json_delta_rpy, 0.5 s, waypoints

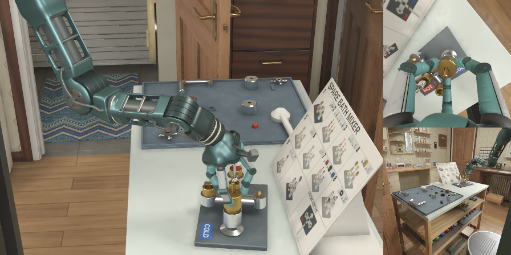R 537 -241 118, 20 -10 -97, -95 -24 -17, 36, tips 0 -27 152, 22 13 152, -22 13 152. Base. Camera 390 -1432 956, 4 87 -48, 100 -5 -1

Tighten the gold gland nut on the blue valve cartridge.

{"arm": {"position": {"x": 2.4, "y": 0.4, "z": -1.1}, "rotation": {"roll": -4.1, "pitch": 3.4, "yaw": 23.1}, "grip": 0.29, "thumb": {"thumb_x": 0.0, "thumb_y": -4.0, "thumb_z": 0.2}, "index": {"index_x": 3.2, "index_y": 2.3, "index_z": 0.7}, "middle": {"middle_x": -2.1, "middle_y": 1.6, "middle_z": 0.6}}}
